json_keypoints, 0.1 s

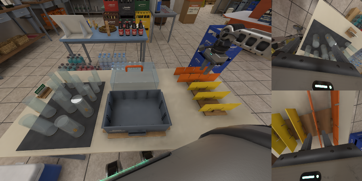R 407 -570 108, 0 0 -100, 96 -28 0, 34. L 355 378 257, 0 0 -100, 100 0 0, 110. Base. Head -19 50. Camera 113 -25 460, 60 -20 -77, -32 -95 0
{"right": {"points": [407.4, -570.6, 227.6, 381.7, -562.7, 107.6, 433.2, -577.8, 107.6]}, "left": {"points": [355.0, 378.1, 377.0, 420.1, 377.9, 257.0, 290.1, 378.4, 257.0]}, "base": [0.0, 0.0, 0.000], "head": [-0.327, 0.879]}

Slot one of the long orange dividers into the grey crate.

{"right": {"points": [407.9, -570.7, 223.6, 382.1, -563.0, 103.6, 433.7, -578.0, 103.6]}, "left": {"points": [355.0, 377.8, 376.7, 420.1, 377.7, 256.8, 290.1, 378.2, 256.7]}}
